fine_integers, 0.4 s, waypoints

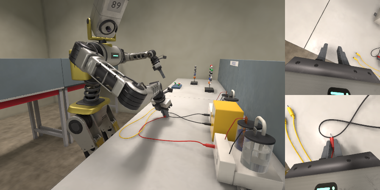R 401 46 16, 28 41 -87, 82 -57 0, 11. L 359 452 201, 50 5 -86, 10 -100 0, 32. Base. Camera 426 -839 350, -18 95 -23, 98 19 0
40148,4606,1632,-25003,-13132,-6654,1103,35875,45231,20062,-30078,-1447,-8145,3165,0,0,0

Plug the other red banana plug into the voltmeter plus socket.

41742,2432,5046,-26433,-10863,-7046,1,35879,45228,20064,-30077,-1447,-8146,3165,21,-4,3
